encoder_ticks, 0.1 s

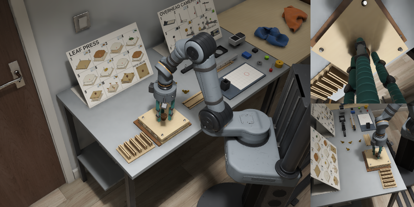R joints -6 44 15 132 -11 37 -1, 426 -151 865, 0 -2 -100, -71 -71 1, 42. Torso joints 692. Base. Camera 376 953 2057, 6 -70 -71, -100 -9 1
1977,2550,2222,3549,1926,2472,2032,42,692,0,0,2048

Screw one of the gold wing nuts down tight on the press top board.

1980,2547,2212,3545,1922,2488,2027,42,692,0,0,2048
